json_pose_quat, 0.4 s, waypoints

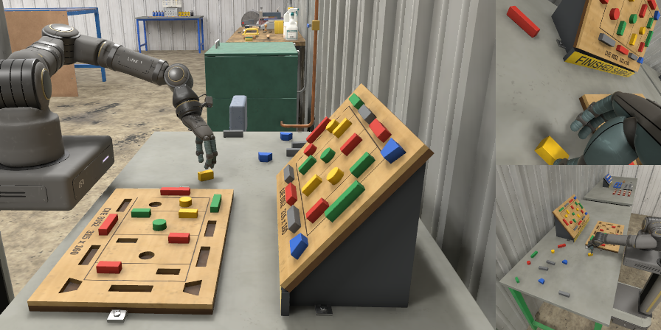R 414 143 49, 0 -1 -100, 55 -83 0, 36, tips 13 15 104, 17 63 105, 3 64 105. Base. Camera 564 -933 433, -4 94 -34, 100 4 -1
{"arm": {"position": [0.414, 0.143, 0.049], "rotation": [0.003, 0.957, 0.289, -0.003], "gripper": 0.036, "thumb": [0.013, 0.015, 0.104], "index": [0.017, 0.063, 0.105], "middle": [0.003, 0.064, 0.105]}, "base": [0.000, 0.000, 0.000]}

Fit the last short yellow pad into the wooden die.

{"arm": {"position": [0.415, 0.144, 0.047], "rotation": [0.001, 0.957, 0.291, -0.002], "thumb": [0.012, 0.014, 0.104], "index": [0.017, 0.064, 0.105], "middle": [0.003, 0.063, 0.105]}}
